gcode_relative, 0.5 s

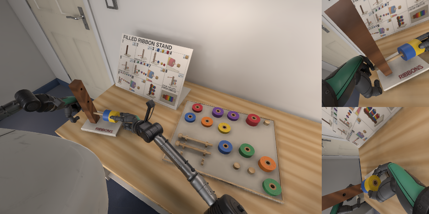R 577 154 71, 4 100 2, 71 -2 -70, 44, tips 15 17 124, 25 75 125, 6 76 125, -10 43 56, -22 41 51. L 560 318 68, 0 -17 -98, -100 4 -1, 18, tips 16 -24 106, 17 -70 108, 6 -43 74, -10 -40 66, -21 -39 59. Base. Camera 178 -152 601, 67 17 -72, 20 -98 -4

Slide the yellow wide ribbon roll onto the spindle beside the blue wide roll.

T1 G91 G1 X1.8 Y23.3 Z1.1 A0.0 B0.0 C0.0 S29.5
T2 G91 G1 X0.0 Y0.0 Z0.0 A0.0 B0.0 C0.0 S18.0
